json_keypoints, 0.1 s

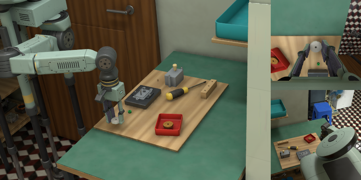R 637 -209 62, 0 -1 -100, -100 1 0, 36. Base. Camera 1503 -1283 1008, -49 70 -52, 85 52 -11
{"arm": {"points": [636.9, -208.6, 182.1, 664.7, -209.6, 62.1, 609.0, -209.2, 62.1]}, "base": [0.0, 0.0, 0.000]}

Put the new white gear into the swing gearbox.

{"arm": {"points": [636.8, -207.5, 203.1, 661.8, -208.5, 83.1, 611.9, -208.2, 83.1]}, "base": [0.0, -0.2, 0.000]}
